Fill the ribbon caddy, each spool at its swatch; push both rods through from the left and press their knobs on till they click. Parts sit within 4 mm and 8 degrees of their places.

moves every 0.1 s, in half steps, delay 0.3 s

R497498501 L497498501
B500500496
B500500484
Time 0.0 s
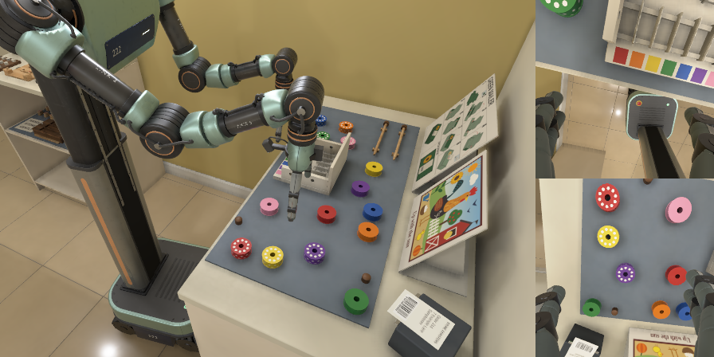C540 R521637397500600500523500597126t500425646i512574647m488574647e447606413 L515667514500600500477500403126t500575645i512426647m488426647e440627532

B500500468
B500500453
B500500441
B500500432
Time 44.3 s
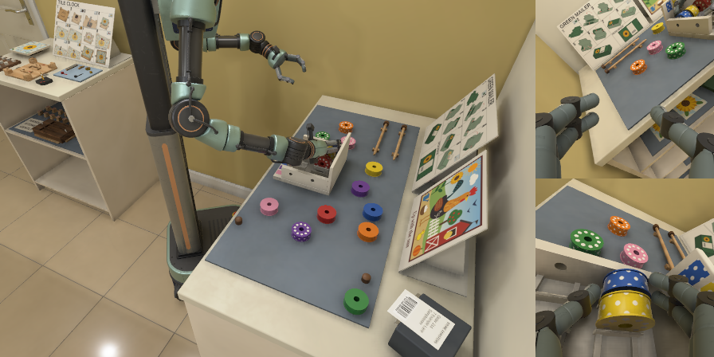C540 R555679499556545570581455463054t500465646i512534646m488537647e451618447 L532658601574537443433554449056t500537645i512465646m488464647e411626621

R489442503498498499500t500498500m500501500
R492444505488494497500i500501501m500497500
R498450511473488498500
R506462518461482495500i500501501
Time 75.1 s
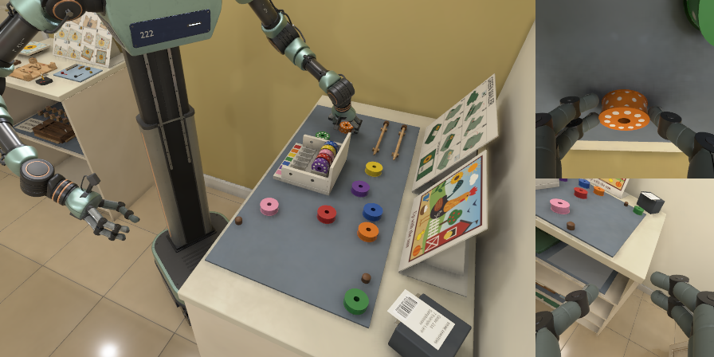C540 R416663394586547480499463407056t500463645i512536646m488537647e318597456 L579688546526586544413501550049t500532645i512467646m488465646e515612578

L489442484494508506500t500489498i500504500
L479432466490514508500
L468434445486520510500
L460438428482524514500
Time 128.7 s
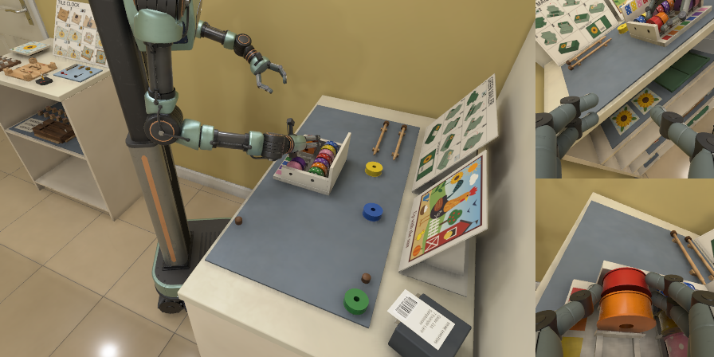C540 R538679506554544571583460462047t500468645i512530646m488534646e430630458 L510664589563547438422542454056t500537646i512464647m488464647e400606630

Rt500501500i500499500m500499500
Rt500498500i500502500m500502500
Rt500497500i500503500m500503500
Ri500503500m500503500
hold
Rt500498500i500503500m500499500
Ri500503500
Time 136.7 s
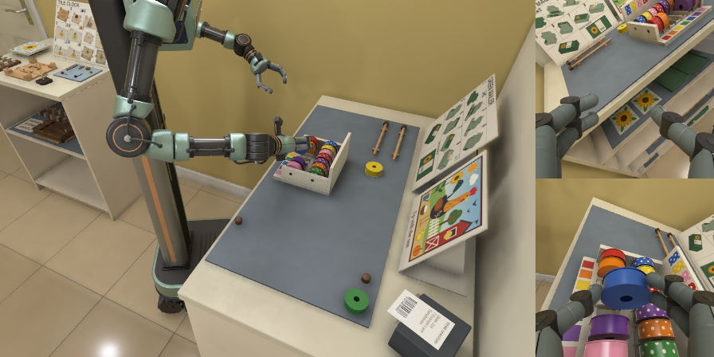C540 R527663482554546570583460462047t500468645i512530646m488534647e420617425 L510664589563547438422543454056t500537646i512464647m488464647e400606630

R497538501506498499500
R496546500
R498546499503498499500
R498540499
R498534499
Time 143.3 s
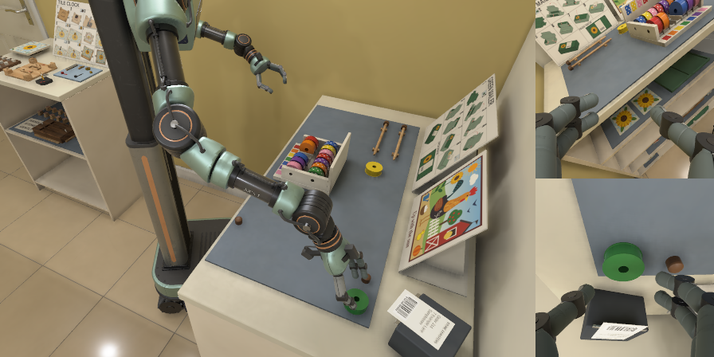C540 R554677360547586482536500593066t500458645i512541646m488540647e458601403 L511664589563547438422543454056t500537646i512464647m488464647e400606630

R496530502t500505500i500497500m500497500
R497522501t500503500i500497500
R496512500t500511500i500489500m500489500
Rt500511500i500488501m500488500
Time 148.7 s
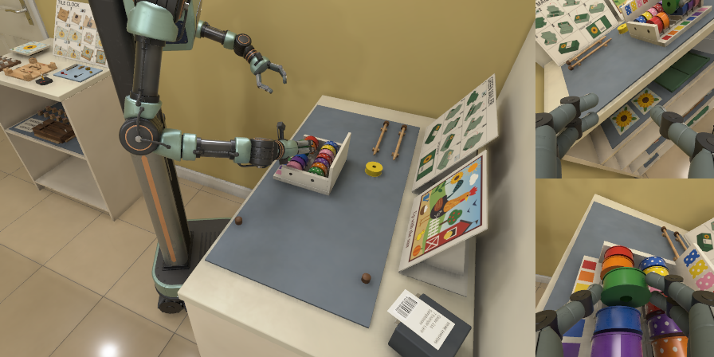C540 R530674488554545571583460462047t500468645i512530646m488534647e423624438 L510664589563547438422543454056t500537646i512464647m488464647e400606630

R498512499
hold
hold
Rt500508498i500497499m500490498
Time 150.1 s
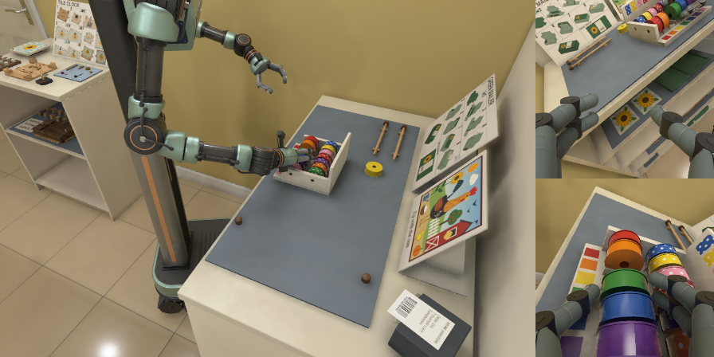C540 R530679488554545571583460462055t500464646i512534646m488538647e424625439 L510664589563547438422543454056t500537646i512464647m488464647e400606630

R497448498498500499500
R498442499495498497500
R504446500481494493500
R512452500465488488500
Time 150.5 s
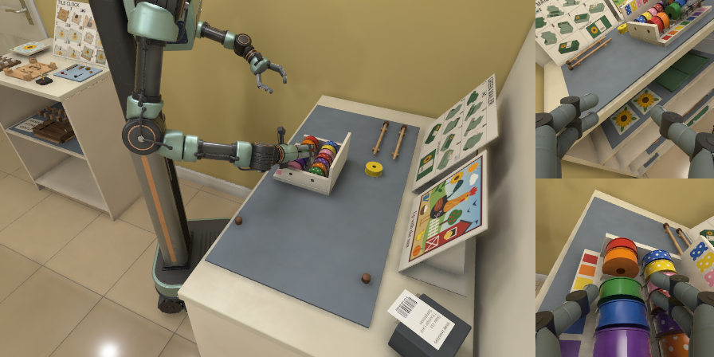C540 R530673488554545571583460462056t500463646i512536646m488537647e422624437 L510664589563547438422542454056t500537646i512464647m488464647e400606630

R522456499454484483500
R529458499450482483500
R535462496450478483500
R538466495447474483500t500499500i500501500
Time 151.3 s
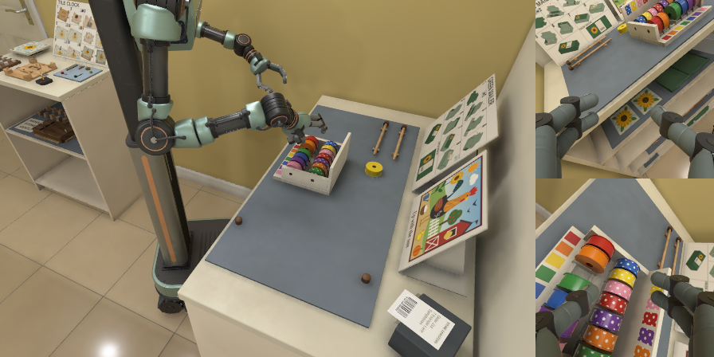C540 R540656487550571549575436515057t500463646i512536646m488536647e433628444 L510664589563547438422543454056t500537646i512464647m488464647e400606630

R547486496452464489500t500498500
R549488497455462489500t500497500i500503500m500503500
R550494496459458491500t500498500
R554496493459456491500t500498500m500502500
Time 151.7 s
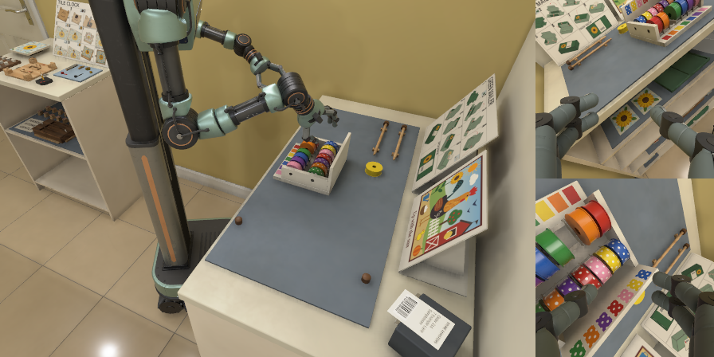C540 R550653486547582534561442554061t500461646i512539647m488538647e447630457 L510664589563547438422542454056t500537646i512464647m488464647e400606630

R556502493461454490500
R558506494463452491500
R558512494468452492500
R561516493470450491500
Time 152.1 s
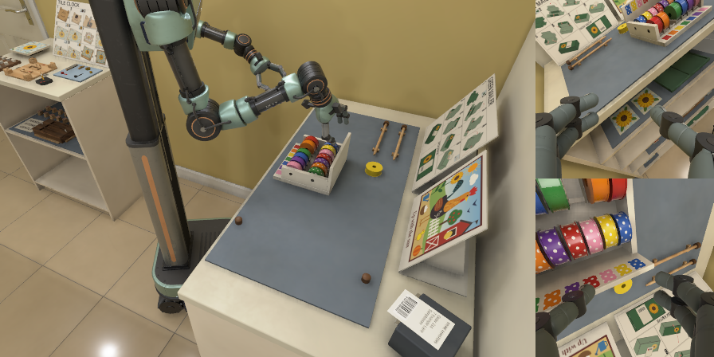C540 R561653485543587524536459584065t500458646i512541647m488540647e461629464 L511664589563547438422542454056t500537646i512464647m488464647e400606630

R564526492472448488500
R566534492475446487500
R566546492478446486500
R565554491481446486500
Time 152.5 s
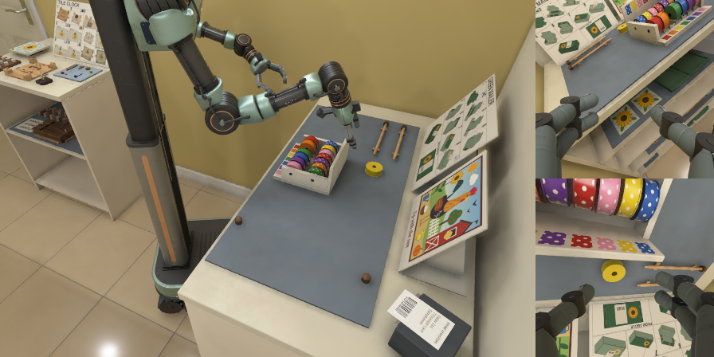C540 R574657483541589519500479598065t500458646i512541646m488541647e473625465 L510664589563547438422542454056t500537646i512464647m488464647e400606630

R554562493486452484500
R541564495491460485500
R522554495495470490500
R511540497495480492500
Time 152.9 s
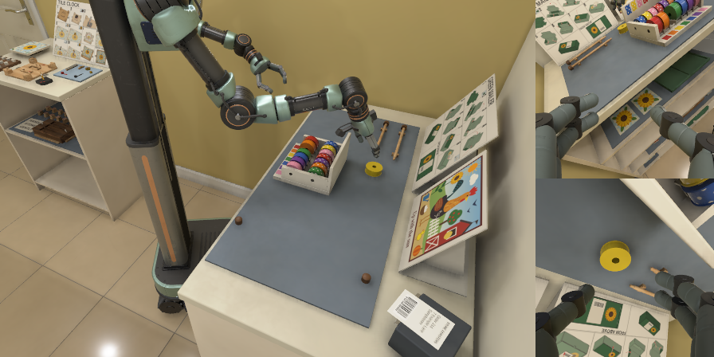C540 R588668482542588523463494593065t500458646i512541646m488541647e484619463 L511664589563547438422542454056t500537646i512464647m488464647e400606630

R501520498499490494500
hold
hold
R498498499
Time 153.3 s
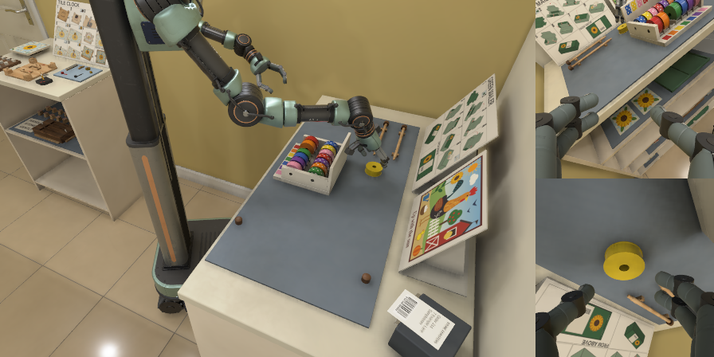C540 R591677482543586527448499586065t500458646i512541646m488541647e487617462 L511664589563547438422542454056t500537646i512464647m488464647e400606630

hold
R498502499
R498516499
R498534499m500499500
R497540498
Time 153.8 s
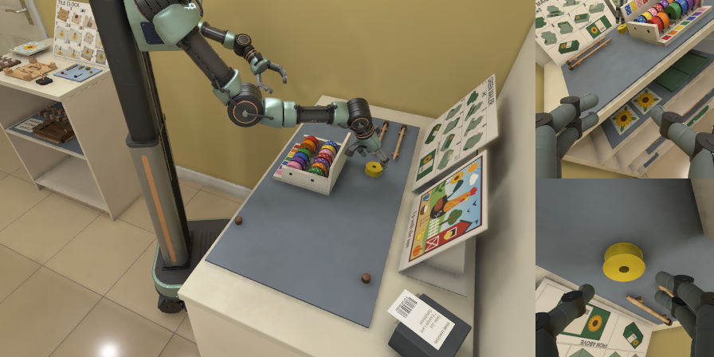C540 R591677482543586527448499585065t500458646i512541646m488541647e487617462 L510664589563547438422542454056t500537646i512464647m488464647e400606630

R497536498t500501500i500499500
R497528498t500504500i500497500m500497500
R496522500t500503500m500497500
R496512500497500501500t500511500i500489500m500489500
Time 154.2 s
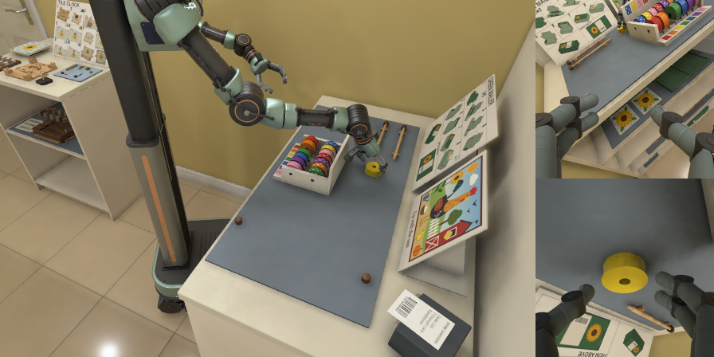C540 R591683482543586527448499585065t500458646i512541646m488540647e488616462 L510664589563547438422542454056t500537646i512464647m488464647e400606630

Rt500512500i500488500m500488500
Rt500501500i500498501m500499500
R499506494t500503499i500497500m500497499
Rt500507498i500496499m500492498
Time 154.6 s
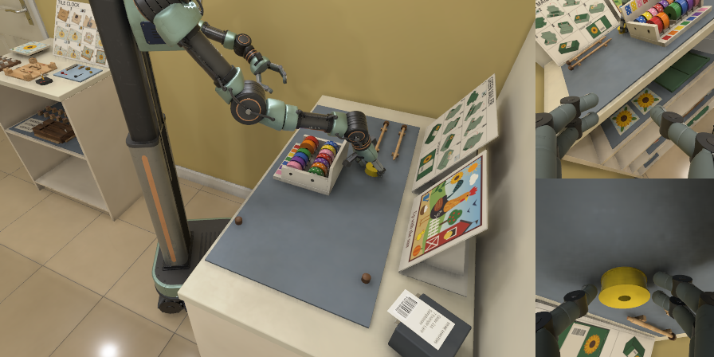C540 R591687482543586526448500585054t500465646i512537646m488534647e489615463 L510664589563547438422543454056t500537646i512464647m488464647e400606630

R499502494500502500500t500511497i500494499m500491498 L499498497503502499500t500496500i500504500m500504500
R498486496502502501500t500509498i500493499 L500494500507510497500t500488500i500512500m500512500
R498462496507500504500t500511498i500493500m500488498 L500490500515518495500t500488500i500512500m500513500
R495438497520502513500m500487498 L499488502522528490500t500492500i500508500m500508500
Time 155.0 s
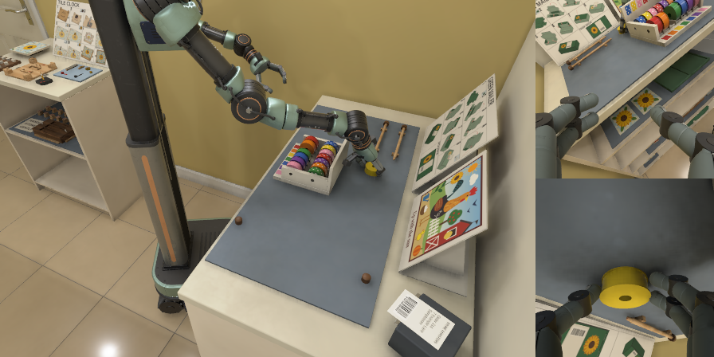C540 R591687482543587527448499585050t500467645i512534646m488534647e490615463 L510664589563547438422543454056t500537646i512464647m488464647e400606630

R487424494533504523500 L499490502529538487500t500496499i500504499m500504499
R478420493540508530500 L500492504535544486500t500497500i500503500m500504500
R472424496542512535500 L501494506536544487500t500496499i500503499m500504499
R467430500540518541500 L502494508536546487500t500493498i500505499m500506499
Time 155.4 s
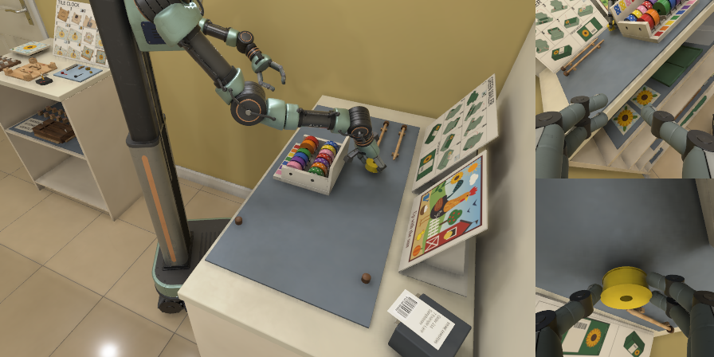C540 R590679482538586534450488586048t500468645i512531646m488534647e490615459 L511663589555552435419551472033t500525646i512475647m488475647e404605634

R460436503536522544500 L502496508535546486500t500499500i500501500m500501500
R455446505532526543500 L500498507535546486500t500496499i500503499m500503499
R449452506530530542500 L500498507537548486500t500502502i500500501m500499501
R448460508526532542500 L499498506537546486500t500502501
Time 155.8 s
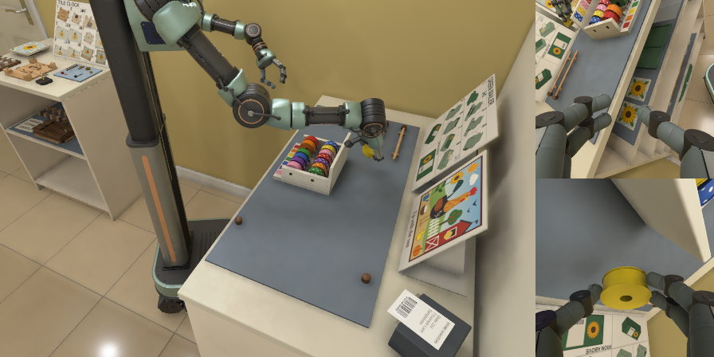C540 R585666482523582553464457582048t500468645i512530646m488534647e492612453 L511662590541562434421561507026t500521645i512478646m488479646e410606636

R446464507523534543500 L500498504537546486500
R445470508523536543500 L501500506536546484500
R444476510521538539500 L501500506535546486500
R442482511521540539500 L500500504536548487500
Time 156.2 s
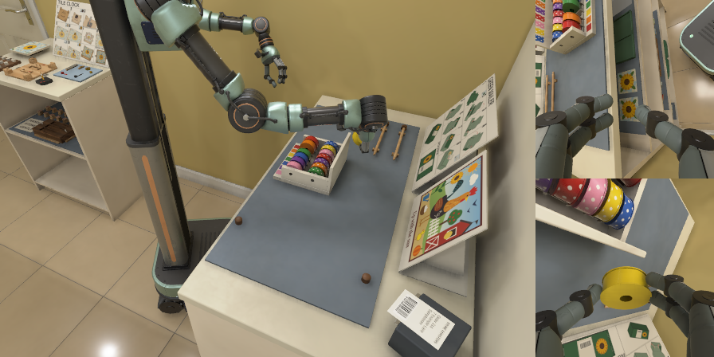C540 R574655484511573567502432573048t500468645i512530646m488534647e487615446 L511663593526577441440560552025t500521645i512479647m488479647e418611633

R440484512520542536500 L500500504537546486500
R440490510520544536500 L499500506537546486500
R440494510519544533500 L499500506536546487500
R439502511520546532500 L500500504536546487500
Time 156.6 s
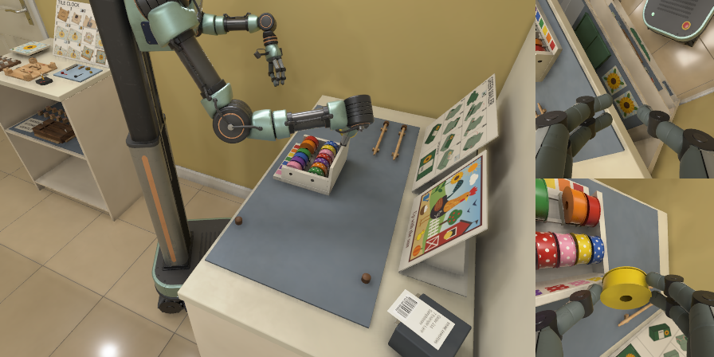C540 R563650487511566575540428557048t500468645i512530646m488534647e475621441 L511663594516588455469548582026t500522646i512479647m488479647e423617626

R438506513521548530500 L500502504536546484500
R437514515523548528500 L499502506536546484500
R439518514522548525500 L496502507535544486500
R438528516523548524500 L497502505533542488500
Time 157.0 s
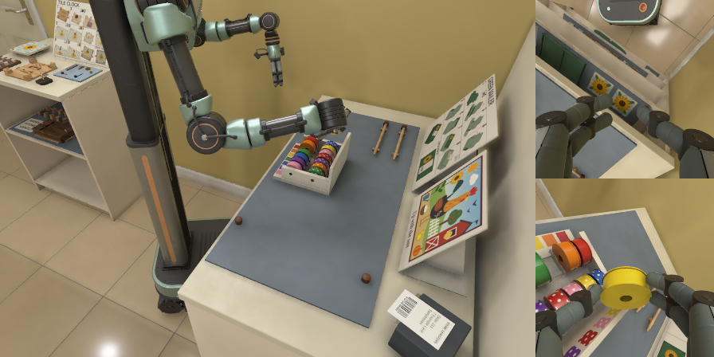C540 R551650489522559578571435529048t500468645i512530646m488534647e456625436 L512664596514596474503526597026t500522646i512479647m488479647e425623616

R442534513524548522500 L498500503528536489500
R451538510522542518500 L498500503521526492500
R462540507519538514500 L498500503515518495500
R478536505515528510500
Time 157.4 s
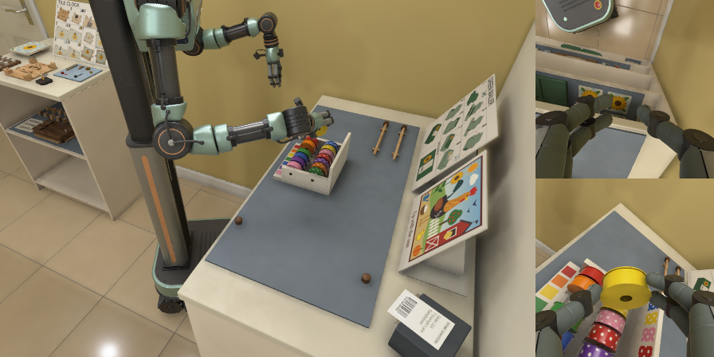C540 R540653492537553577584446496048t500468645i512530646m488534647e440625435 L511665597518598490531504595026t500522646i512479647m488479647e424626608

R488528504510520506500 L499498502503502499500
R496514502 L500498500501500498500
hold
R498500499500500500500
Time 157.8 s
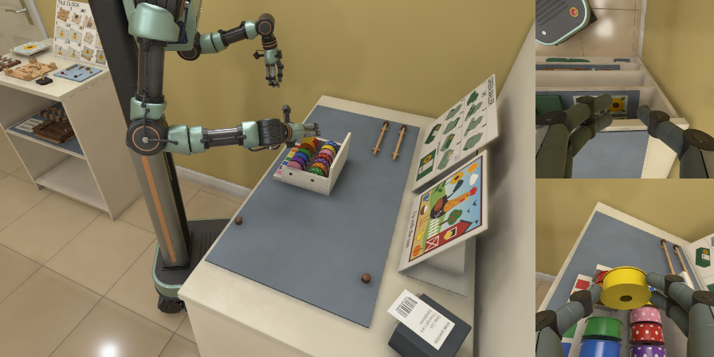C540 R533662494552547571584459465048t500468645i512530646m488534647e424625441 L511665598521598498544492590026t500522646i512479647m488479647e422628602

hold
R498502499
R497518498506500499500
R497534498510500499500
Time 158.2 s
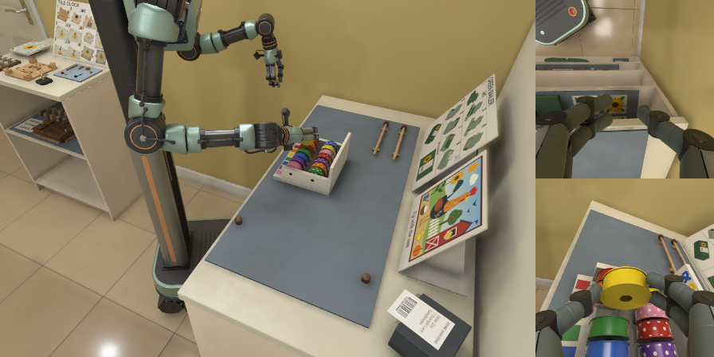C540 R533663494554546570583460462048t500468645i512530646m488534647e423625441 L512665598522598499544492590026t500522646i512479647m488479647e422628602

R496544500509500501500
R497546501
R497542501
R498536499
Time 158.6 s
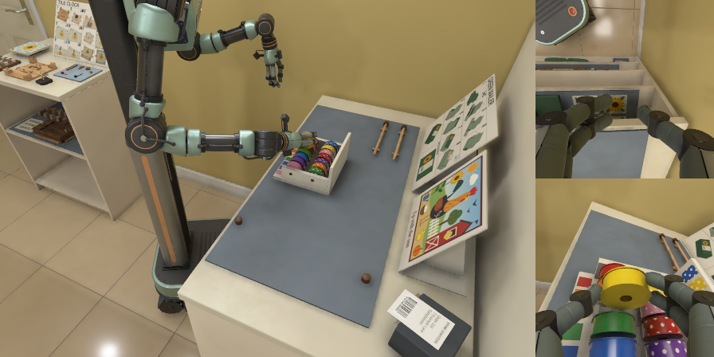C540 R532670494554543572583462460048t500468645i512530646m488534647e424626442 L512665598522598499543492590026t500522646i512479647m488479647e422628602

R498528499
R498522499
R497512501
hold
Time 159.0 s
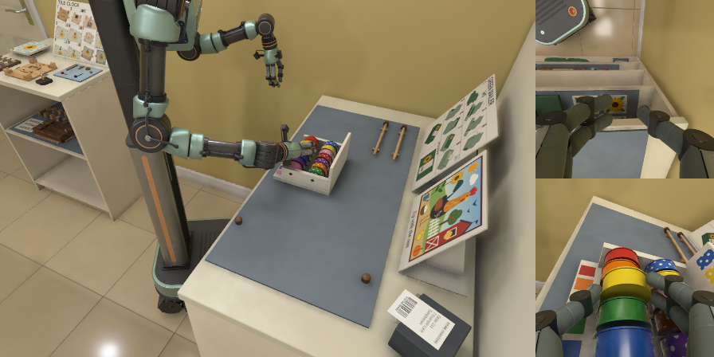C540 R532678494554542573584462460048t500468645i512530646m488534647e426627445 L512665598522598499543492590026t500522646i512479647m488479647e422628602

hold
hold
Rt500505499i500498499m500494499
R498498499t500501500i500499500m500499500
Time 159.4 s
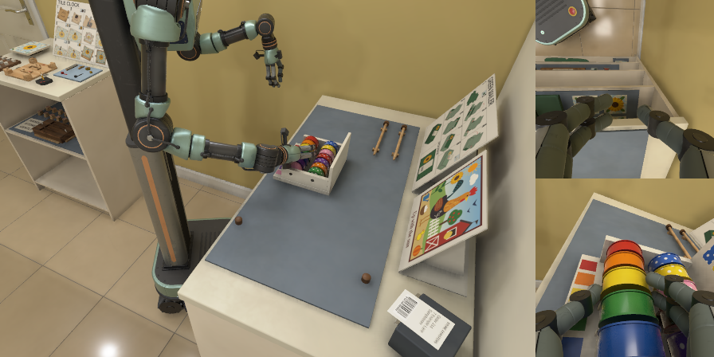C540 R532679494554543573584462460048t500468645i512530646m488534647e426627445 L512665598522598499543492590026t500522646i512479647m488479647e422628602

Rt500498500i500502500m500502500
Rt500497500i500503500m500503500
Ri500503500m500503500
hold
Rt500499500i500503500m500499500
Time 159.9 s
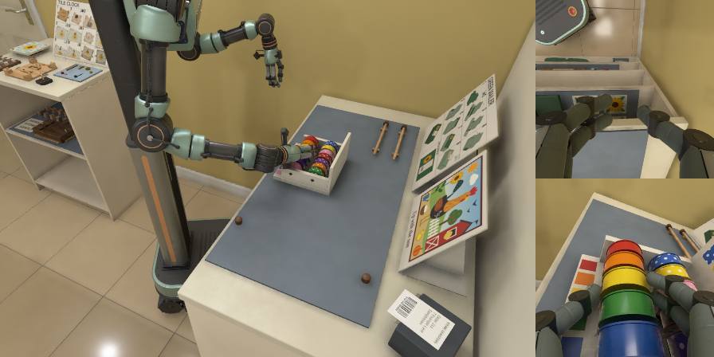C540 R532679494554543573584462460052t500465645i512532646m488536647e426627445 L512665598522598499543492590026t500522646i512479647m488479647e422628602

Rt500499500m500499500
R498490499
R498476499
R498462499
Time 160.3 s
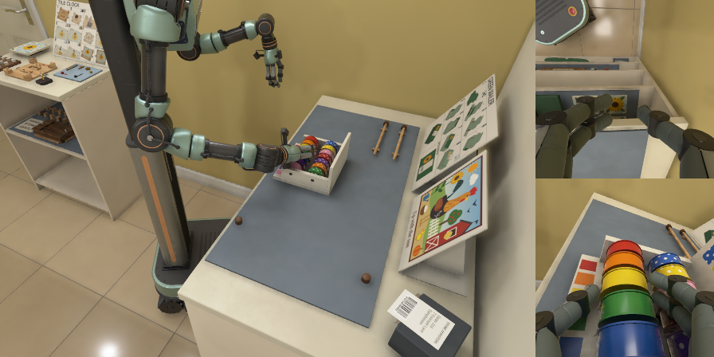C540 R532679494554543573584462460055t500464645i512535646m488537647e426627445 L512665598522598499543492590026t500522646i512479647m488479647e422628602

R497450501
R497444498498500499500
R496444491497502498500
R498452487494504499500
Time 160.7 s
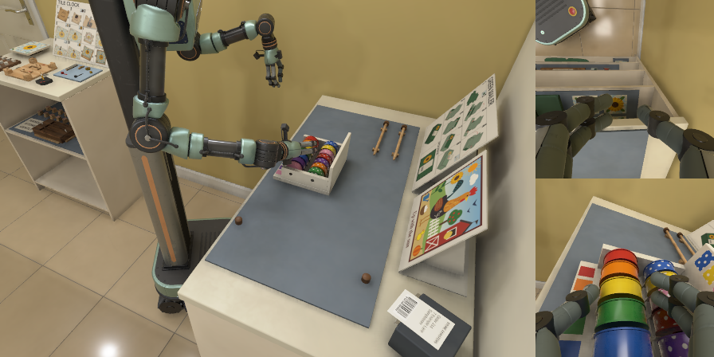C540 R533673494554543573584462460056t500464645i512535646m488537647e425626443 L512665598522598499543492590026t500522646i512479647m488479647e422628602

R498464485494504499500
R498478487
R500490493498502499500
hold
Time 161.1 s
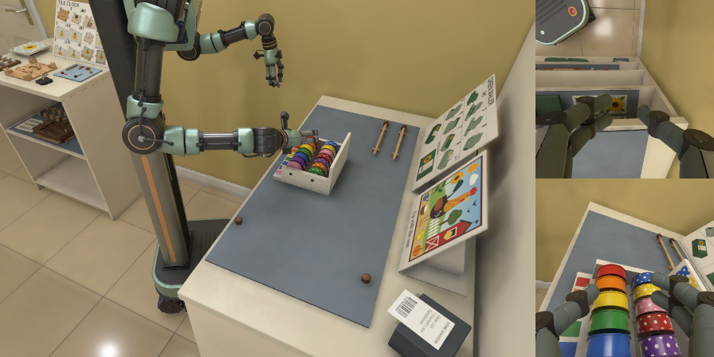C540 R532664492555545570583460460056t500464645i512536646m488537647e423625439 L512665598522598499543492590026t500522646i512479647m488479647e422628602

hold
hold
R497498501
hold
R496498502
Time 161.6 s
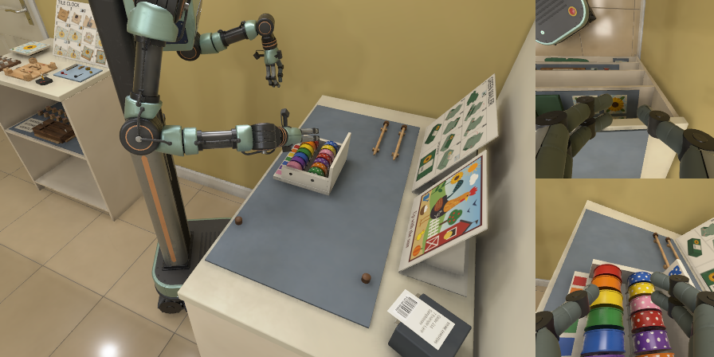C540 R533662490556545569582459460056t500464645i512536646m488537647e422624437 L512665598522598499543492590026t500522646i512479647m488479647e422628602

hold
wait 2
B500501498
B500502493
B499505484
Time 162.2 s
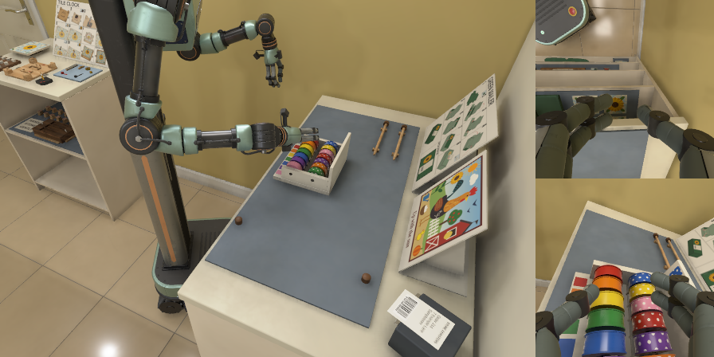C540 R532662491556545569582459460056t500464645i512536646m488537647e422624438 L512665598522598499543492590026t500522646i512479647m488479647e422628602

B499508475
B499511467
B499514459
B499517451
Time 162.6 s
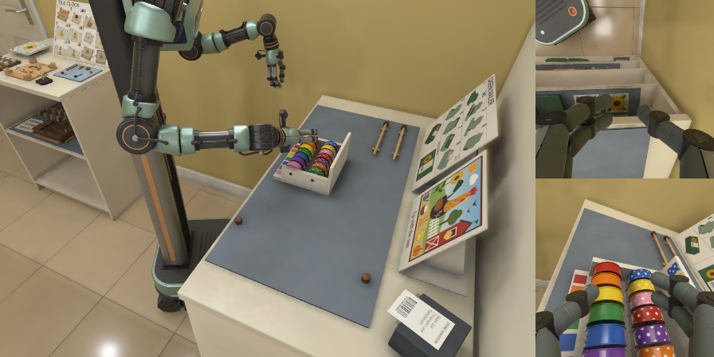C540 R531662488559545567580460456056t500464645i512536646m488537647e418624439 L514665596522598498547491588026t500522646i512479647m488479647e425628603

B499519445
B499521437
B499522432
R497498501 B499523427
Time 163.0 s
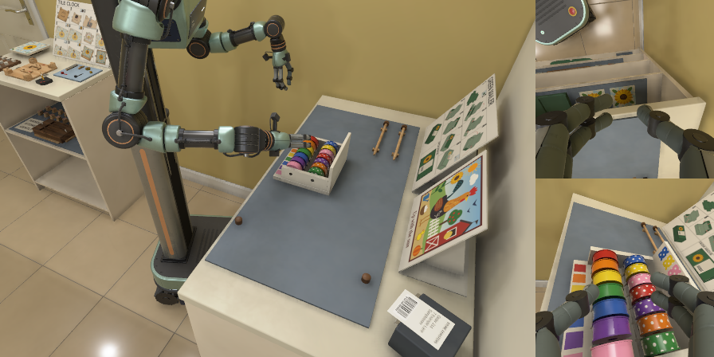C540 R524662480568545558574459446056t500464645i512536646m488537647e406624447 L523665589521598495559491581026t500522646i512479647m488479647e435628608

B499525423
B499527420
B500528416
B500528415
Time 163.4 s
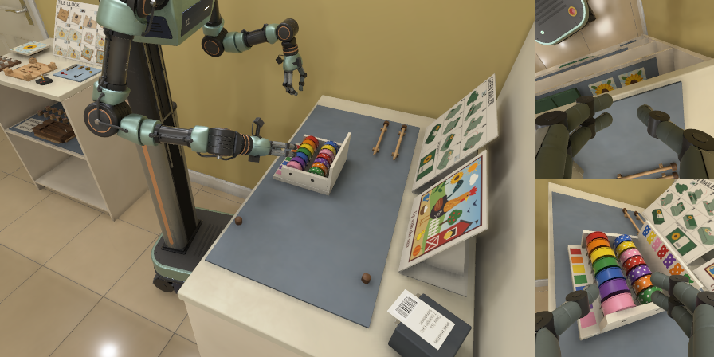C540 R514662470577545545563459433056t500464645i512536646m488537647e394624457 L532665578520598491572492569026t500522646i512479647m488479647e448628612

B499529413
B499529413
B499528415
B500528415
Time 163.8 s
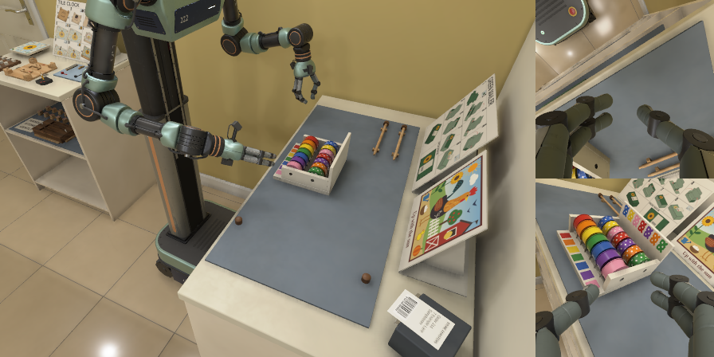C540 R498662460586545525545459420056t500464645i512536646m488537647e379624476 L542665560517598487587492549026t500522646i512479647m488479647e468628614

B499526419
B499525423
B499524425
B499523431
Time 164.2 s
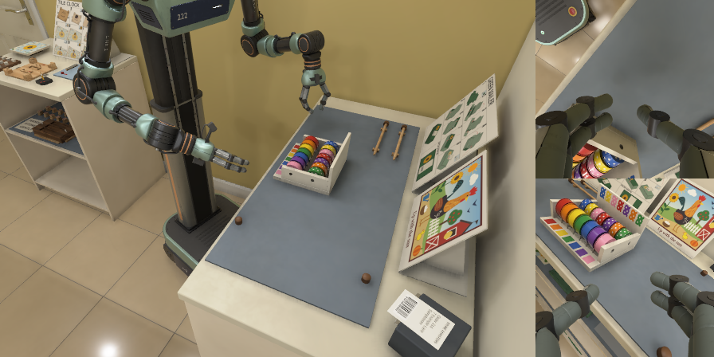C540 R478662454589545501521459411056t500464645i512536646m488537647e366624505 L547665539513598482597492524026t500522646i512479647m488479647e493628610

B499520439
B499519443
B499516450
B499513459
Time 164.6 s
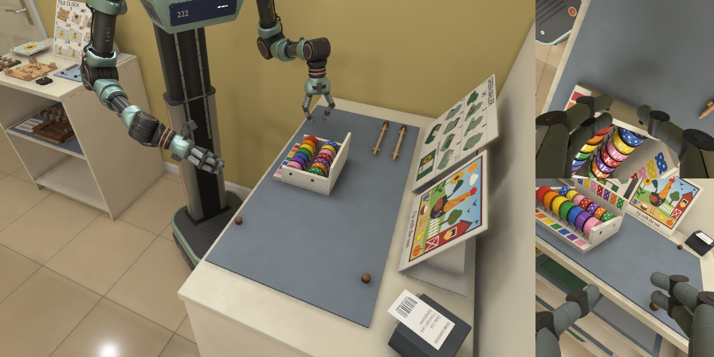C540 R463662453587545483503459409056t500464645i512536646m488537647e363624526 L548665522509598480600492504026t500522646i512479647m488479647e508628603

B499511467
B499509475
B500506483
hold
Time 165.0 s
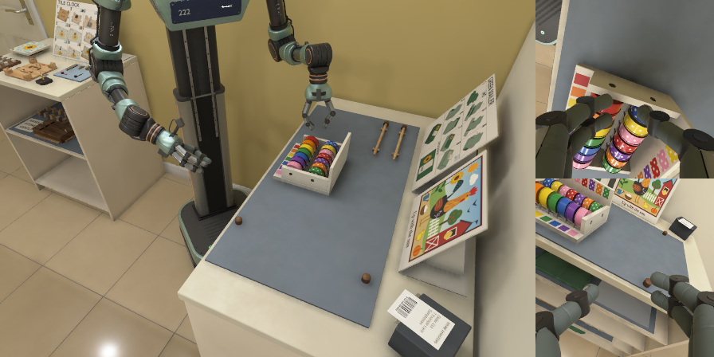C540 R453662454585545472491459409056t500464645i512536646m488537647e363624539 L546665512506598479599492491026t500522646i512479647m488479647e517628597

hold
hold
hold
hold
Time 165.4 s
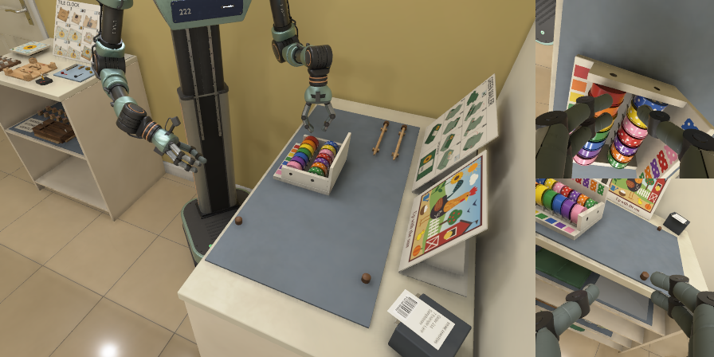C540 R451662455584545469489459409056t500464645i512536646m488537647e364624542 L546665509506598479599492488026t500522646i512479647m488479647e519628595

hold
L516484505503502499500
L537472509506504499500
L564476514508506498500
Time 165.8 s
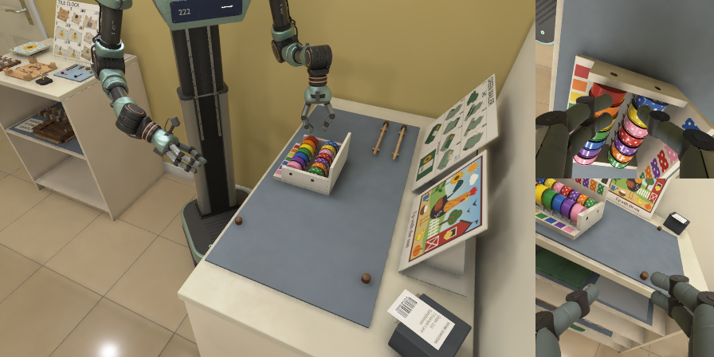C540 R451662455584545469489459409056t500464645i512536646m488537647e364624541 L545665509506598479599492488026t500522646i512479647m488479647e519628595

L589488520508508498500
L606498523511510497500
L610502524511510497500
L610506524509512496500
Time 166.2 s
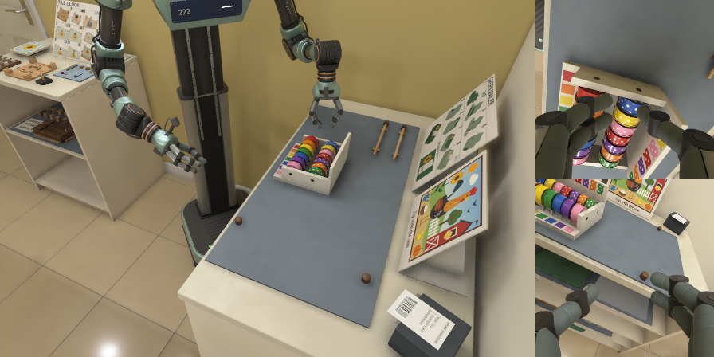C540 R451662454584545469489459409056t500464645i512536646m488537647e364624541 L557661512507598484598491484026t500522646i512479647m488479647e536622597

L612508525509512496500
L612510525508512495500
L610510524506512494500
L612514528506514494500
